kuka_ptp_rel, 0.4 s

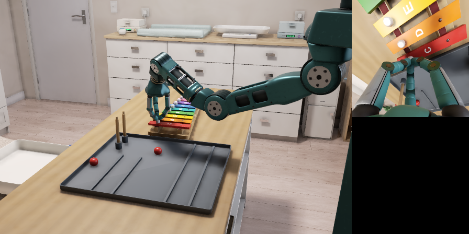R joints -15 58 65 -26 -90 -145, 671 113 861, 2 0 -100, -89 46 -2, 0, tips 0 -6 153, 8 4 152, -7 4 153. Torso joints 491. Base. Camera -369 960 1366, 69 -63 -35, -67 -74 0

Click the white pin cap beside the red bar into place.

PTP_REL {A1 -0.02, A2 -0.22, A3 -2.00, A4 -0.09, A5 1.69, A6 0.80}
SET_thumb({thumb_x 0.0, thumb_y 1.3, thumb_z 0.6})
SET_middle({middle_x 0.9, middle_y -1.0, middle_z 0.2})
